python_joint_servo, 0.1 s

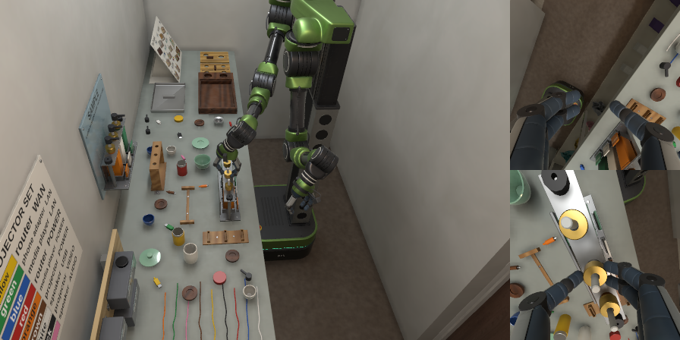R joints -70 55 38 -37 -89 -95, 370 399 164, -5 1 -100, -96 27 5, 28, tips 0 -24 144, 12 20 146, -12 21 146. L joints 94 14 118 40 -110 132, 118 659 217, 0 0 -100, 91 42 0, 42, tips 0 30 146, 12 -29 146, -12 -29 147. Torso joints 705. Base. Camera 454 1545 1288, -13 -71 -69, -99 11 7
right.servo_j([-1.221, 0.957, 0.666, -0.648, -1.562, -1.661])
right.gripper.move(0.028)
right.move_thumb(0.000, -0.024, 0.144)
right.move_index(0.012, 0.020, 0.146)
right.move_middle(-0.012, 0.021, 0.146)
left.servo_j([1.641, 0.239, 2.065, 0.697, -1.917, 2.312])
left.gripper.move(0.042)
left.move_thumb(0.000, 0.030, 0.146)
left.move_index(0.012, -0.029, 0.146)
left.move_middle(-0.012, -0.029, 0.147)
torso.move(0.705)
base.move(0.000, 0.000, 0.000)

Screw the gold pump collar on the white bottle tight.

right.servo_j([-1.201, 0.814, 0.943, -0.520, -1.359, -2.200])
right.gripper.move(0.032)
right.move_thumb(0.000, -0.026, 0.144)
right.move_index(0.012, 0.022, 0.146)
right.move_middle(-0.012, 0.023, 0.146)
left.servo_j([1.641, 0.238, 2.067, 0.697, -1.918, 2.313])
